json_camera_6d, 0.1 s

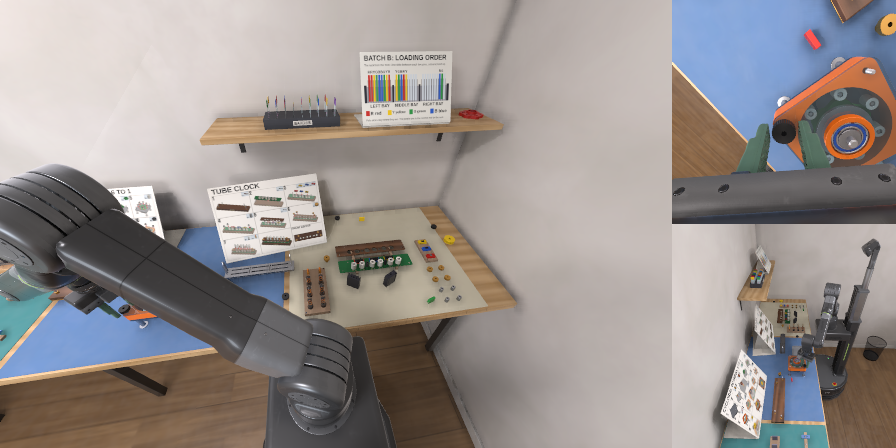R -618 242 649, -1 76 65, 39 -60 70, 31. Base. Head -9 41. Camera 723, 0 -75 -66
{"arm": {"position": [-0.618, 0.242, 0.649], "rotation": [-0.921, -0.261, 0.289, 0.389, -0.600, 0.699], "gripper": 0.031}, "base": [0.000, 0.000, 0.000], "head": [-0.149, 0.722]}

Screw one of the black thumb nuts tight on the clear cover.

{"arm": {"position": [-0.618, 0.243, 0.649], "rotation": [-0.921, -0.260, 0.290, 0.390, -0.600, 0.698], "gripper": 0.000}, "base": [0.000, 0.000, 0.000], "head": [-0.149, 0.722]}
